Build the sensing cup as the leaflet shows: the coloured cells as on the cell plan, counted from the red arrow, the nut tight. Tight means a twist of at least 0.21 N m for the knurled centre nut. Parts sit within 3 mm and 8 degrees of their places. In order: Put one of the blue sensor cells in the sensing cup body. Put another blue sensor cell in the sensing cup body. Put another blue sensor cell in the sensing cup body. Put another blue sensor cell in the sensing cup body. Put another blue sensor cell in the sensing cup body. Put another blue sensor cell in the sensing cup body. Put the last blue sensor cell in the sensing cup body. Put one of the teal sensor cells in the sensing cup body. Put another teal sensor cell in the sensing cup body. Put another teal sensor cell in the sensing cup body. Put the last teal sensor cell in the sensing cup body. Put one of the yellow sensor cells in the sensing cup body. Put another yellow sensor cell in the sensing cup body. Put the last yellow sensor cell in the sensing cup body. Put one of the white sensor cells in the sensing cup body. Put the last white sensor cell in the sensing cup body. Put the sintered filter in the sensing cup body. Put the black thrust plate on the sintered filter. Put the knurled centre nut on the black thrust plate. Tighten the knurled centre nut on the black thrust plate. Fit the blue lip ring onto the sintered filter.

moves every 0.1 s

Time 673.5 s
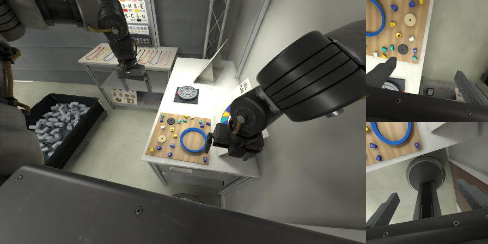C552 R536594291500600500598500481110e592506307 L447594370500600500402500519110e403509329 E512553

hold
E508498
E529493
E561486
E595478
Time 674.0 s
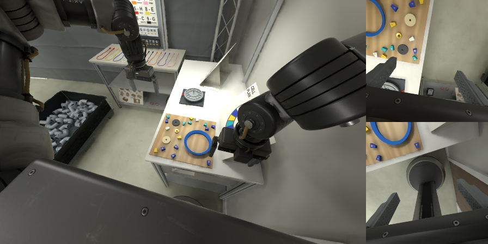C552 R539594289500600500597500475110e596506301 L454595372500600500403500524110e409509334 E515552

E625471
E645466
E655463
E654464
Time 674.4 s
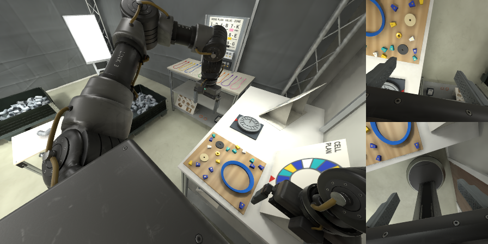C545 R562596262500600500573500431110e618508245 L528597376500600500427500568110e470511364 E544545

E641467
E618472
E585480
hold
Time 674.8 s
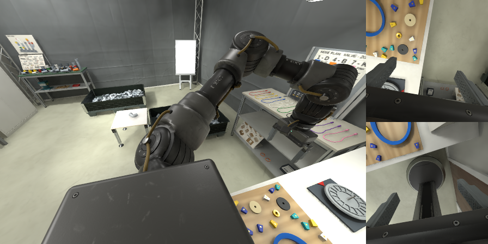C536 R569599220500600500519500402110e604511173 L608600332500600500480500598110e554514356 E579537

hold
hold
hold
hold
hold
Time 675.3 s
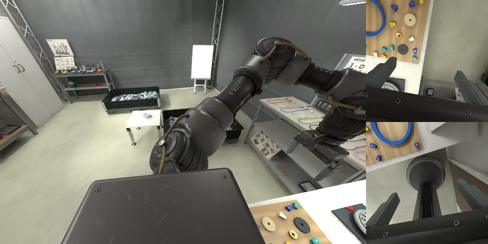C535 R568599214500600500512500401110e600512165 L616600323500600500488500599110e563514352 E584536

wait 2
B500500504
B500500510
B500500517
B500500524
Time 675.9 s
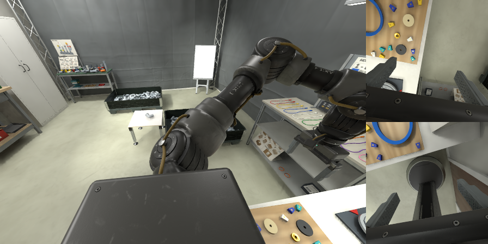C535 R568599214500600500512500401110e600512165 L616600323500600500488500599110e563514352 E584536

L499500502 B500500530
B500500537
B500500542
B500500548
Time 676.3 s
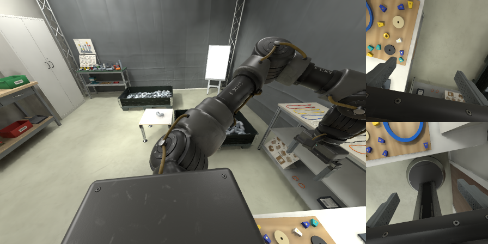C535 R568599214500600500512500401110e600512165 L615600323500600500488500599110e563514352 E584536

B500500553
L499500501 B500500558
R499500501 B500500564
B500500568
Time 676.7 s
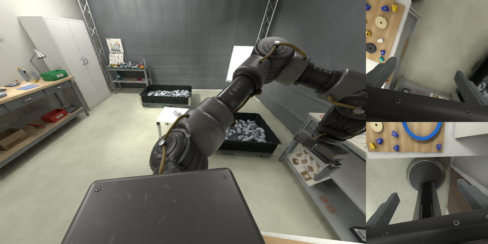C535 R568599214500600500512500401110e600512165 L615600323500600500488500599110e563514352 E584536

B500500572
B500500576
R500499500 L499499500 B500500579
B500500582
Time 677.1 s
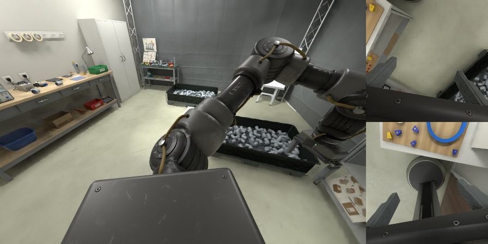C535 R568599214500600500512500401110e600512165 L615600323500600500488500599110e563514352 E584536

B500500584
R499500500 L499500500 B500500587
B500500587
B500500590
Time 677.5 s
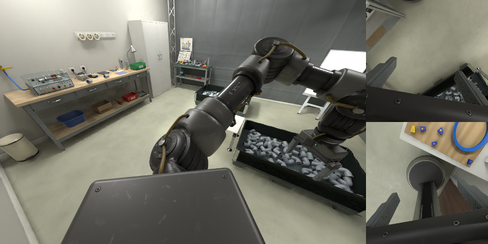C535 R568599214500600500512500401110e600512165 L615600324500600500488500599110e563514352 E584536

B500500589
B500500590
B500500590
B500500588
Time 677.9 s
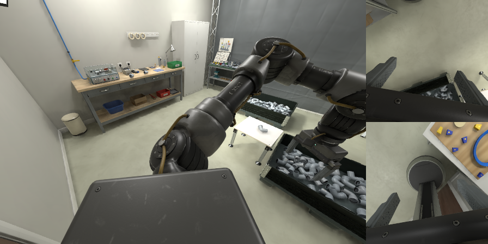C535 R568599214500600500512500401110e600512165 L615600323500600500488500599110e563514352 E584536

B500500588
B500500585
B500500583
B500500580
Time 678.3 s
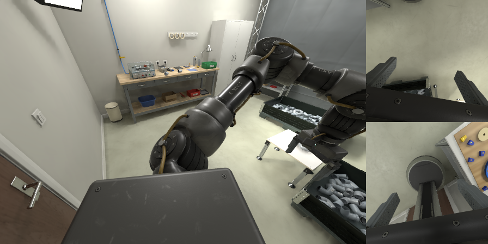C535 R568599214500600500512500401110e602512168 L615600323500600500488500599110e559514354 E584536

B500500576
B500500573
B500500569
B500500564
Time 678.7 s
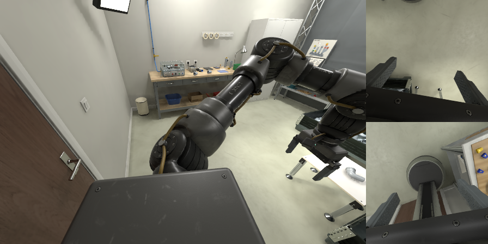C535 R568599214500600500512500401110e601512168 L615600323500600500488500599110e560514354 E584536

B500500559
B500500554
B500500549
L500499498 B500500543
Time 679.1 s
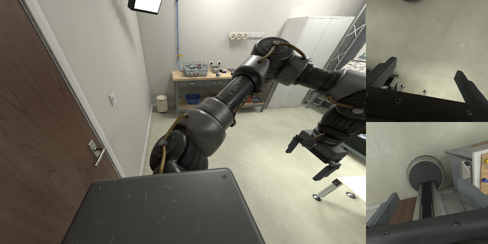C535 R568599214500600500512500401110e600512165 L615600323500600500488500599110e563514352 E584536

R500500499 B500500537
B500500531
L501500499 B500500525
B500500519
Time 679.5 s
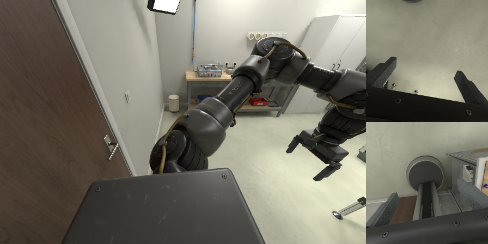C535 R568599214500600500512500401110e600512165 L615600323500600500488500599110e563514352 E584536

R500500499 B500500512
L500500499
B503500499
B508500494
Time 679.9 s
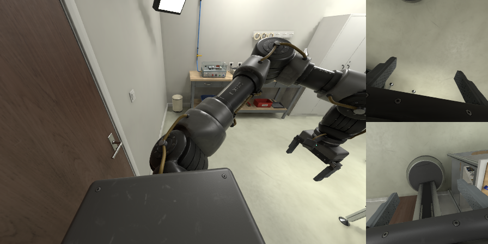C535 R568599214500600500512500401110e600512165 L616600323500600500488500599110e564514352 E584536

R501500499 B514500490
B520500485
B527500482
B534499477
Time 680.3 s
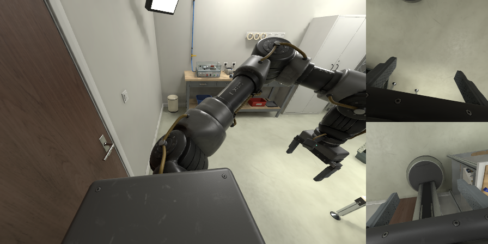C535 R568599214500600500512500401110e600512165 L616600323500600500488500599110e564514352 E584536

L502500499 B539499473
L503500498 B544499470
L502500498 B549499468
B554498464
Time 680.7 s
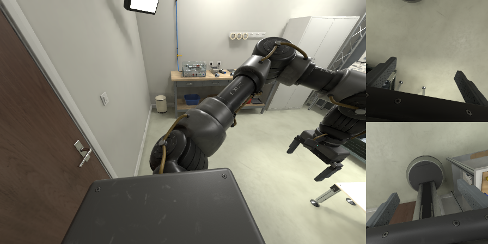C535 R568599214500600500512500401110e600512165 L616600323500600500488500599110e564514351 E584536

R501500499 B559498461
B563498459
B566497457
B569497453
